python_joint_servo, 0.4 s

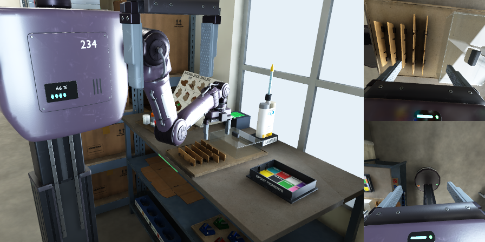R joints 164 -4 -137 89 -29 74 -166, 443 27 540, 0 0 -100, 0 -100 0, 110. L joints -3 16 107 88 -8 -105 71, -44 671 117, -1 0 -100, 17 98 0, 110. Torso joints 814. Base. Camera 730 -206 608, -71 61 -35, 65 76 1
right.servo_j([2.861, -0.078, -2.396, 1.549, -0.515, 1.299, -2.902])
right.gripper.move(0.110)
left.servo_j([-0.057, 0.286, 1.868, 1.542, -0.133, -1.830, 1.238])
left.gripper.move(0.110)
torso.move(0.814)
base.move(0.000, 0.000, 0.000)

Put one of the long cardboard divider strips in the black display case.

left.servo_j([-0.055, 0.288, 1.887, 1.535, -0.137, -1.827, 1.225])
